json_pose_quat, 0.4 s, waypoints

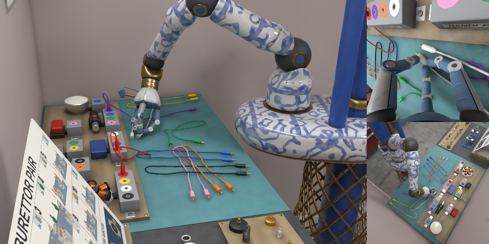R 539 32 833, 11 57 -81, -17 -80 -58, 13, tips 0 -28 147, 11 0 142, -5 -1 140. Base. Camera 351 1390 1476, 4 -91 -41, -100 -4 1
{"arm": {"position": [0.539, 0.032, 0.833], "rotation": [0.304, -0.947, 0.097, -0.025], "gripper": 0.013, "thumb": [0.000, -0.028, 0.147], "index": [0.011, 0.000, 0.142], "middle": [-0.005, -0.001, 0.140]}, "base": [0.000, 0.000, 0.000]}

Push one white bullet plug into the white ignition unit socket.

{"arm": {"position": [0.509, 0.024, 0.844], "rotation": [0.305, -0.939, -0.150, 0.058], "gripper": 0.011, "index": [-0.003, -0.002, 0.136], "middle": [0.009, -0.005, 0.130]}}
